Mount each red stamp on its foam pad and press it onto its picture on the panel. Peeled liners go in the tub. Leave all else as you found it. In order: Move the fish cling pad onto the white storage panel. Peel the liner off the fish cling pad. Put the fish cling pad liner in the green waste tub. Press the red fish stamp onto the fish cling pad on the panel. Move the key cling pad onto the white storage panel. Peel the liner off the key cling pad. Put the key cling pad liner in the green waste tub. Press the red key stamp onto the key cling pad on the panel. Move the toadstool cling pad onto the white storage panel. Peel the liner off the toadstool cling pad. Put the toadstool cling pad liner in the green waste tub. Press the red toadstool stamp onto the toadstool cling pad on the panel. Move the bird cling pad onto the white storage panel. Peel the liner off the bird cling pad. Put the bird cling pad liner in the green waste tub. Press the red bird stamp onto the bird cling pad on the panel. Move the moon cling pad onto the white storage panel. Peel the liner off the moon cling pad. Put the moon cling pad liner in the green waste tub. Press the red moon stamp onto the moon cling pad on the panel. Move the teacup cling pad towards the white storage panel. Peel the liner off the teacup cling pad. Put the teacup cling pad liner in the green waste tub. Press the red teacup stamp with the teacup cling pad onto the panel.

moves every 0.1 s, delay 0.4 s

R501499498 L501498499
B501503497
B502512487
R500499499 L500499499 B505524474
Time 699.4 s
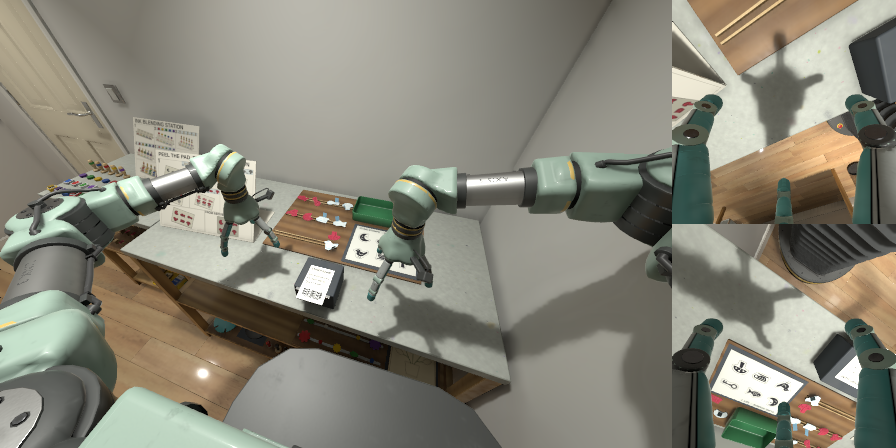C543 R534617330500600500404500528142t500418647i571541647m429541647e592537297 L436624369500600500596500471142t500582647i571459647m429459647e387567317

B507536461
B510546451
B512554443
B514558438
B515560436
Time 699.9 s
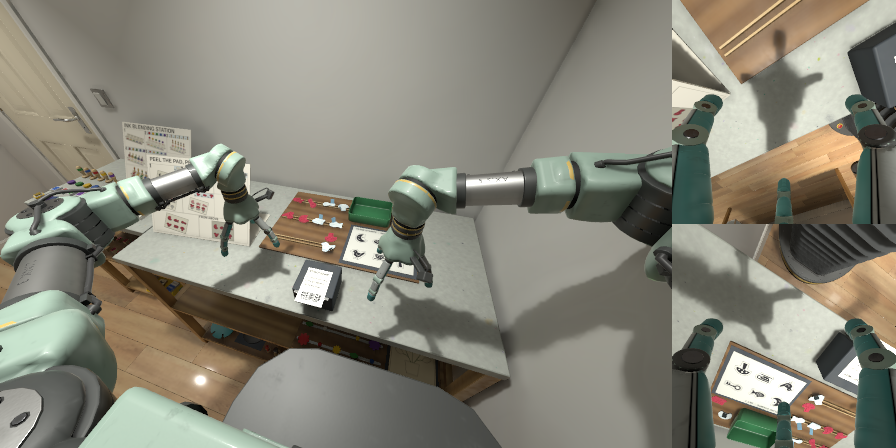C542 R533617331500600500404500528142t500418647i571541647m429541647e591538299 L435624369500600500596500471142t500582647i571459647m429459647e386567316

B514558437
B513554441
B511547448
B509539458
B505528471
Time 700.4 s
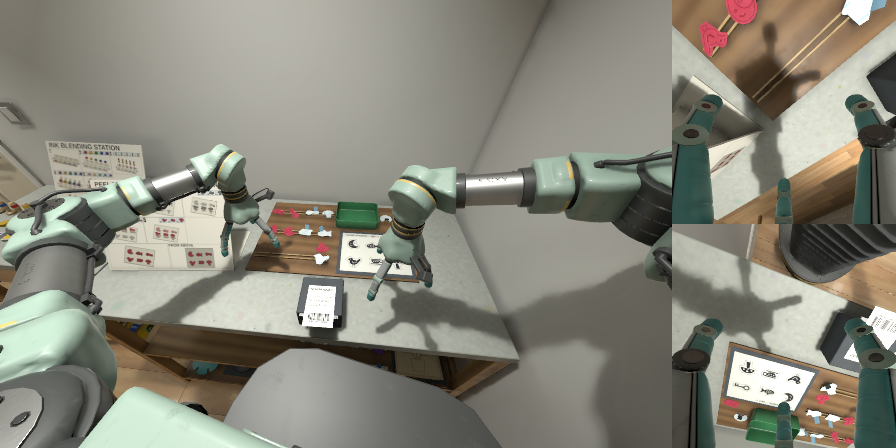C542 R534617331500600500404500528142t500418647i571541647m429541647e594538299 L436625369500600500596500471142t500582647i571459647m429459647e389567313

B503515484
hold
hold
hold
hold
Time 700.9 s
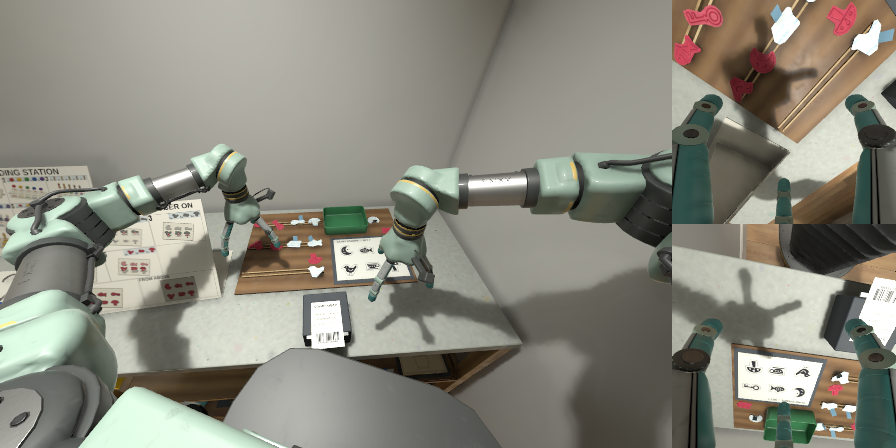C543 R535617330500600499404500528142t500418647i571541647m429541647e595537296 L437625368500600499596500471142t500582647i571459647m429459647e389567315

hold
hold
hold
hold
hold
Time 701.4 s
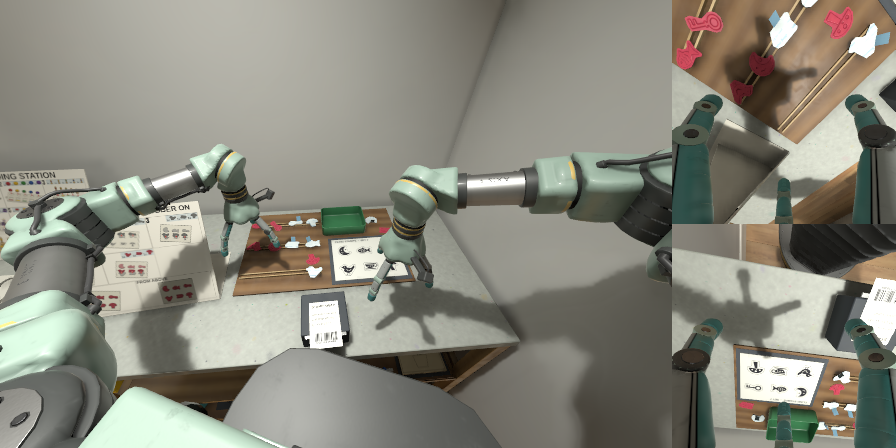C542 R534617331500600500404500528142t500418647i571541647m429541647e592537298 L435624369500600500596500471142t500582647i571459647m429459647e387567317

hold
hold
hold
R495494496500491501500t500505500i496498500m504498500 L502489500500502500500t500495500i495503500m505503500
R489489492501480502500t500512500i490494500m510494500 L506480502500505500500t500488500i489506500m511506500
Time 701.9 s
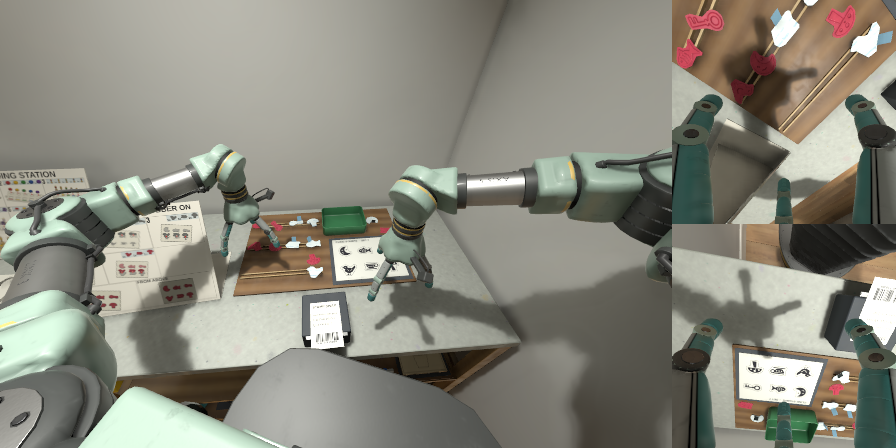C543 R534617330500600500404500528142t500418647i571541647m429541647e592537297 L436624369500600500596500471142t500582647i571459647m429459647e387567317

R483484489502467503500i490494500m510494500 L517474508500510500500t500488500i490506500m510506500
R481482487503459504500t500510499i491495499m509495499 L529476515500515500500t500490500i491505500m509505500
R481482487503454504500t500506500i491495500m509495500 L543484524500521500500t500494500i491506500m510506500
R482482488503452504500t500505500i490495500m510495500 L553491531501526500500t500495500i490506500m510506500
R483484489504451504500t500505500i490494500m510494500 L558498534501529500500t500495500i490506500m510506500
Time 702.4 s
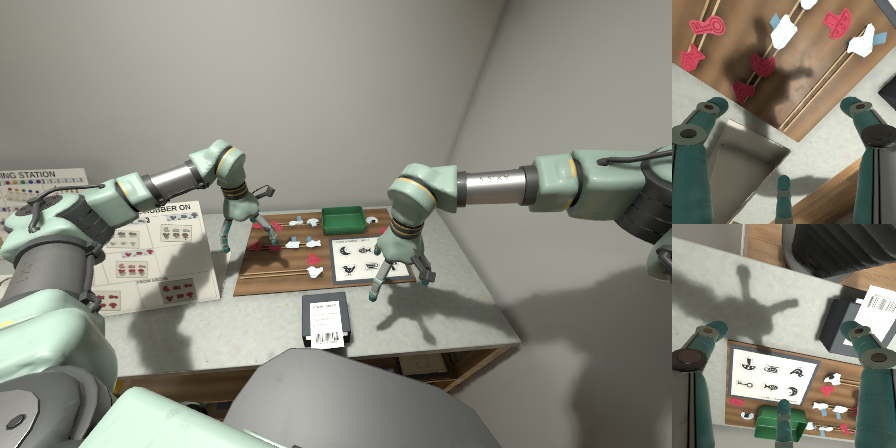C543 R532615329499600500401499516131t500426647i564537647m436537647e592537297 L436621369500600500595500469131t500574647i563463647m437463647e388566317

R484484490505450504500t500506500i490494500m510494500 L558501534501528501500t500494500i490505500m510506500
R485485489506450504500t500507500i490494500m510494500 L552503530501524501500t500493500i490505500m510506500
R485485489507450504500t500508500i490494500m510494500 L545504526501519500500t500492500i490506500m510506500
R485485490508450504500t500509500i490494500m510494500 L535505519501514500500t500491500i490506500m510506500
R485486490508451503500t500509500i490494500m510494500 L527504514501509500500t500491500i490506500m510506500
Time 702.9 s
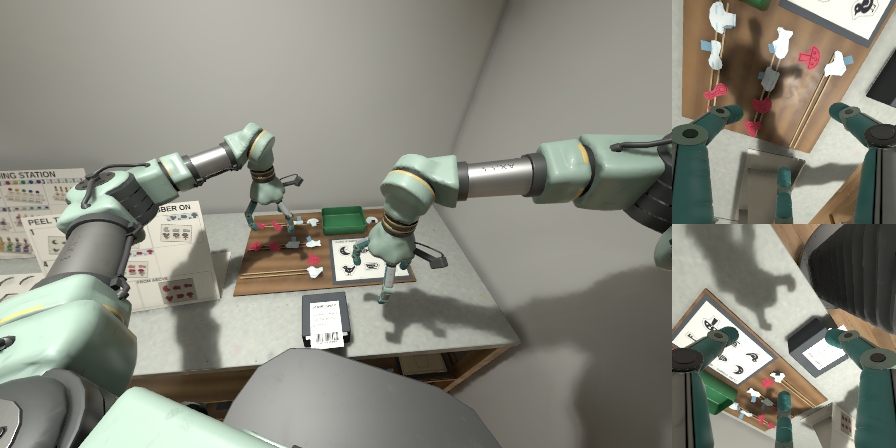C543 R524609325493600502412495452103t500437647i550529647m450529647e590532297 L455617380500600500580499440103t500563647i550471647m450471647e403562328

R485486490509451503500t500509500i489494500m511494500 L516502508501505500500t500491500i489506500m511506500
R485486490509451503500t500509500i489494500m511494500 Lt500491500i489506500m511506500
R486486490510451503500t500512500i489494500m511494500 Lt500488500i489506500m511506500
R485486490511451503500t500512500i489494500m511494500 L501499498t500488500i489507500m511506500
R485485489512451502500t500512500i489493500m511493500 L501499498500500500500t500487500i489507500m511506500
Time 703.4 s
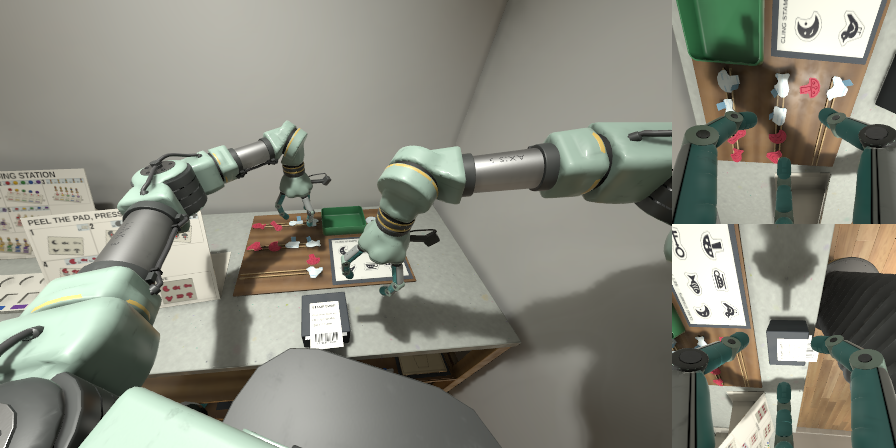C543 R517603321485599504466499406073t500449647i536521647m464521647e590529296 L471619390500600500563500423072t500551647i536479647m465480647e423561337

R485485489513451502500t500512500i489493500m511493500 Lt500487500i489507500m511507500
R484484490513451502500t500512500i493496500m507496500e497491498 Lt500487499i494503499m506503499
R483484489514452502500t500513500i494497500m506497500e496493499 Lt500487499i494503499m506503499
R481483488514452502500t500513499i496498499m504498499e494492499 Lt500487500
R481482487514454502500t500503499i495497498m505497498 Lt500498499i494503498m506503498
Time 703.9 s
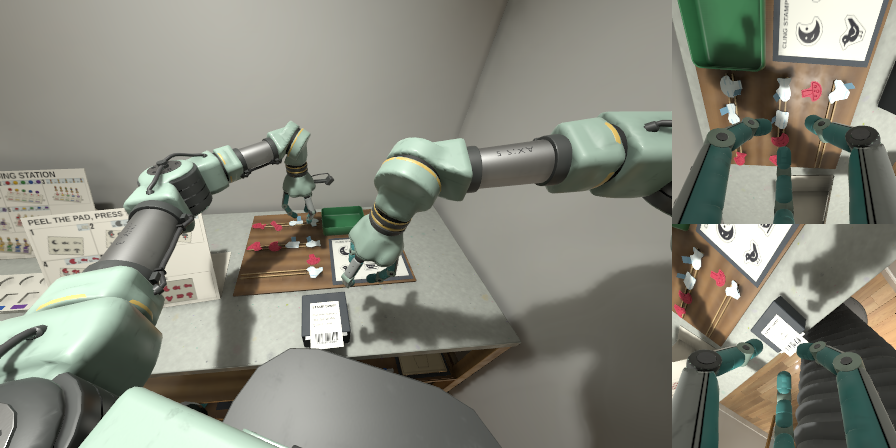C543 R510598318478597506534514407037t500466647i520512647m480512647e589527295 L472619391500600500562500422037t500533647i520489647m480489647e425561337

R481482488513460501500t500509496i485491492m515491492 Lt500491495i484509491m516510491
R484484489511468501500t500503500i499499500m501499500 Lt500498499i499501499m501501499
R489489492507480501500t500509497i492495495m508495495 Lt500489497i492505495m508505495
R494494495t500513494i485492490m515492490 Lt500485494i485508490m515508490
Rt500498501i503502501m497502501 Lt500502502i505497503m495497503
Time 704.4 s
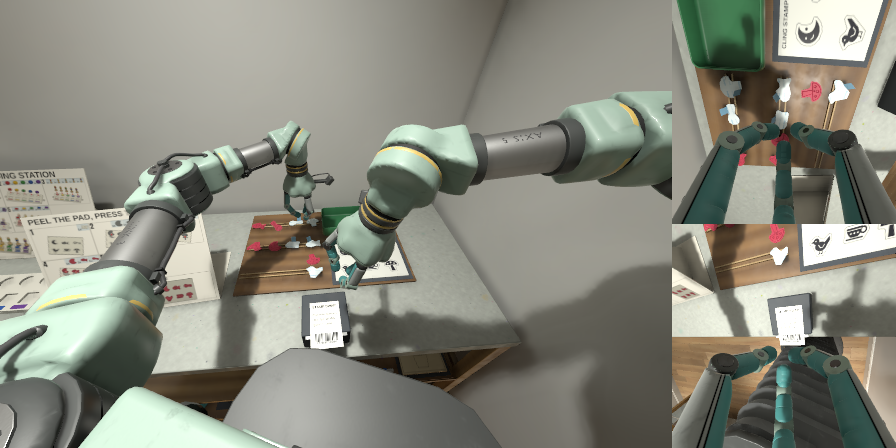C543 R502591314471595508584529454014t500481646i511507646m489507646e587522295 L472619391500600500562500422014t500518646i511493646m489493646e426561337

Rt500501500i496499498m504499498 Lt500504502i502498502m498498502
Rt500496504i506505504m494505504 Lt500505503i506495504m494495504
Rt500498502i505504503m495504503
R501499498 L500498498
hold
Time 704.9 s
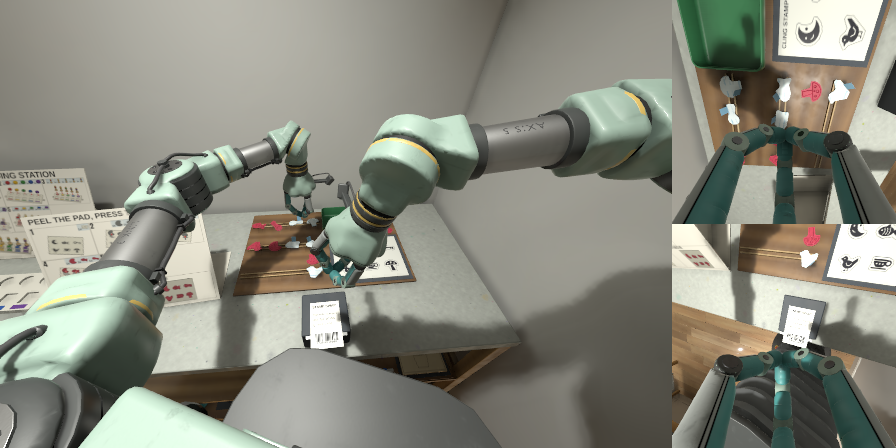C543 R498588312468594508592533476001t500488644i507502643m493502643e585521295 L472619391500600500562500422002t500511644i507497644m493497644e426561337

R502498497 L500497497
R502498497 L500496497
hold
hold
L501498498
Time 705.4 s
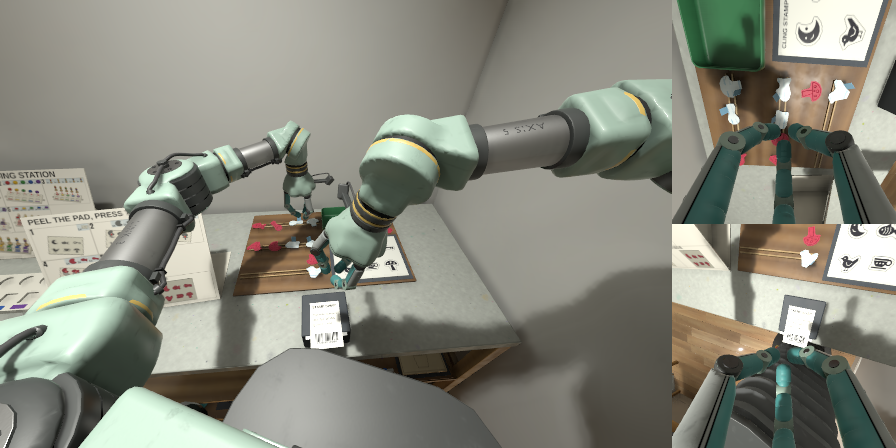C543 R498588312468594508591533476011t500486646i512506646m488506646e585521295 L472619391500600500562500422012t500514646i512493646m488493647e426561337

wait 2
L501499498
R501503498e500506501 L501503498e505508501
R501511498e500514501 L501511498e504516501
R501522498e500524502 L500521498e505525501
R501530498e500531503 L500530498e504530501
R500528499e500530502 L501528499e504528501
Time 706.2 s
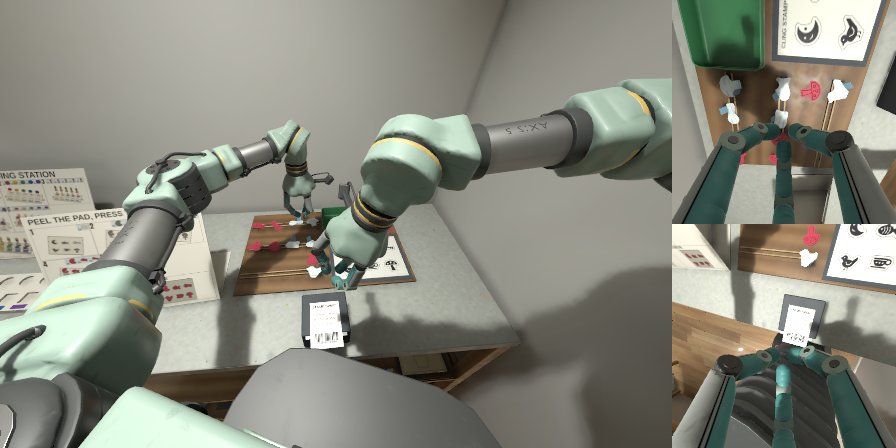C543 R499588311468594508591533476011t500486646i512506646m488506646e585521294 L472619391500600500562500422012t500514646i512493646m488493647e425561337

R500527498e500528501 L501526499e504527501
R500524498e500527500 L501523499e504526501
R501525498e500528500 L500524498e504527501
R501525498e500529500 L500524498e504528501
R501525499e501529500 L500525498e504528501
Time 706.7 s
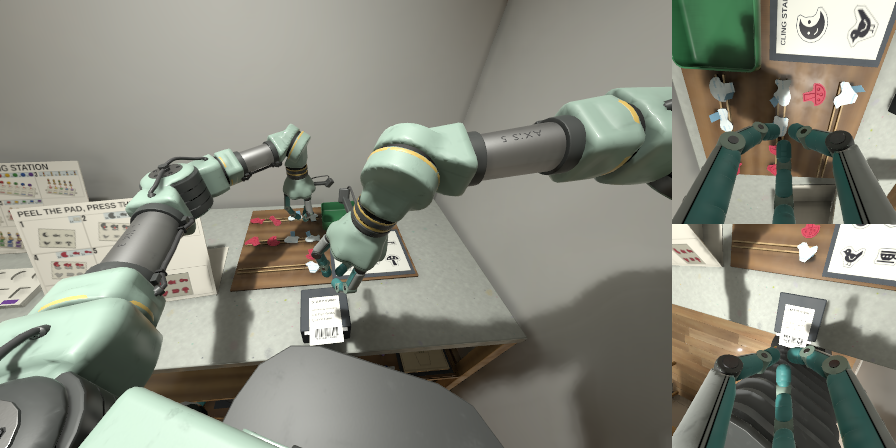C543 R499590311468594508591533476011t500486646i512506646m488506646e585521295 L472621391500600500562500422012t500514646i512493646m488493647e425562337

R501521499e501527500 L501521498e504526501
R501514499e501520499 L501513499e504519501
Re500511499
hold
hold
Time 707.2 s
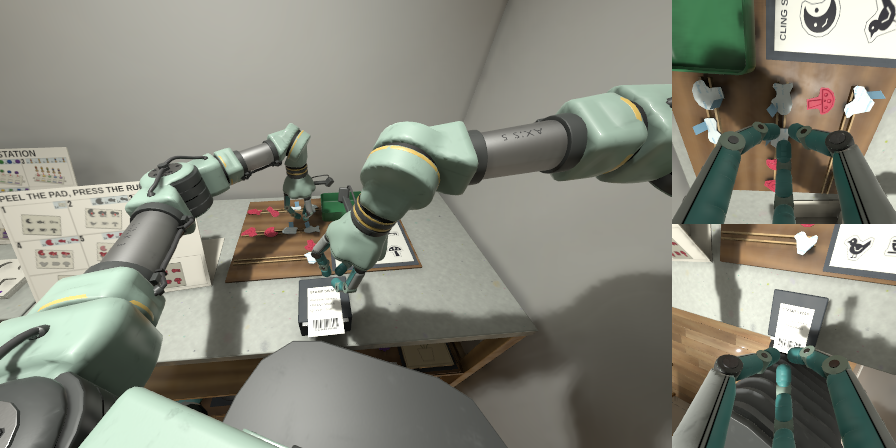C543 R499589311468594508591533476011t500486646i512506646m488506646e585520295 L472620391500600500562500422012t500514646i512493646m488493647e425561337

hold
L500500498
hold
L501500499
L502502504
